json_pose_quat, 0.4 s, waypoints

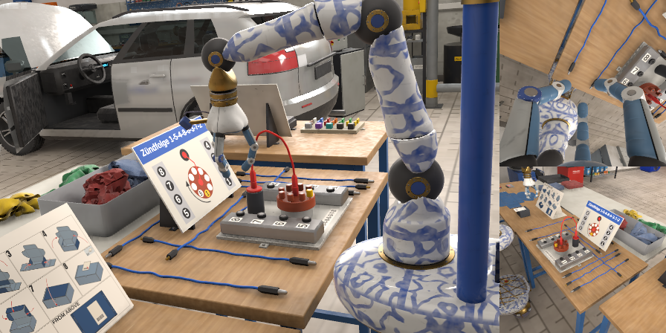R 455 72 1137, 3 -8 -100, 0 -100 8, 42, tips 0 -29 146, 26 14 147, -25 14 147. Base. Camera -88 1101 1496, 42 -86 -30, -91 -41 -9
{"arm": {"position": [0.455, 0.072, 1.137], "rotation": [0.039, 0.999, -0.001, 0.015], "gripper": 0.042, "thumb": [0.000, -0.029, 0.146], "index": [0.026, 0.014, 0.147], "middle": [-0.025, 0.014, 0.147]}, "base": [0.000, 0.000, 0.000]}

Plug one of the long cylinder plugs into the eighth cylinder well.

{"arm": {"position": [0.451, 0.071, 1.139], "rotation": [0.038, 0.999, -0.001, 0.017], "thumb": [0.000, -0.030, 0.147]}, "base": [-0.057, -0.009, 0.000]}
